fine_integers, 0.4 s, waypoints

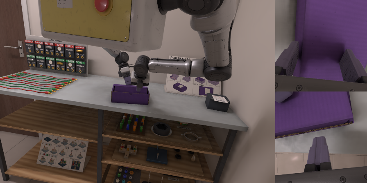R 399 47 122, 47 24 -85, 45 -89 0, 0. L 507 167 93, -18 -47 -86, -82 -42 40, 77. Base. Camera -395 -296 415, 86 38 -34, 43 -90 10
39881,4659,12249,-28186,-6704,-8118,0,50726,16748,9265,22786,-12857,1120,7731,0,0,0

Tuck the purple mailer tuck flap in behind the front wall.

41716,1337,14048,-28197,-6699,-8096,19,50197,16607,8332,24105,-14244,2851,7226,3,1,-1
